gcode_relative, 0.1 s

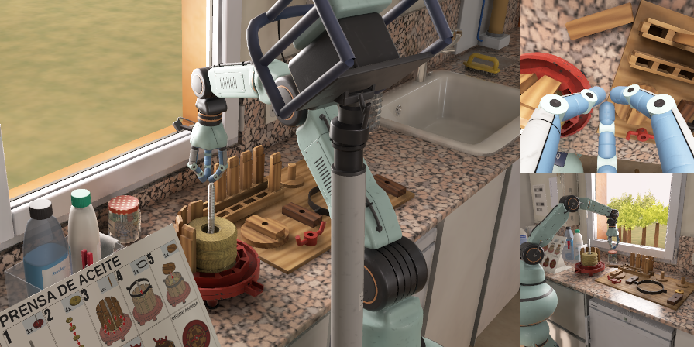R 581 -155 193, 4 0 -100, -31 -95 -1, 8, tips 0 -11 147, 10 6 146, -11 6 147. Base. Camera -557 1100 1060, 55 -71 -45, -78 -63 4

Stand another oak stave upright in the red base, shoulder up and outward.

G91 G1 X2.3 Y1.3 Z-3.4 A-0.3 B0.2 C4.0 S57.1
M100 (thumb) 0.0 -2.7 -0.1
M100 (index) 1.5 1.2 0.8
